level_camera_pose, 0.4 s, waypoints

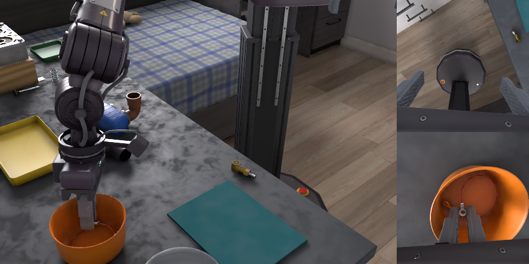R -183 523 516, -5 99 -14, 3 -14 -99, 11. L 293 237 745, 0 100 0, -99 0 -10, 110. Camera 564, 0 56 83, 100 0 0
R454631379495599486503486401011 L573559436500600500401500490110

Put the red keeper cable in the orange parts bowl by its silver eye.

R454634378495599485560491420007
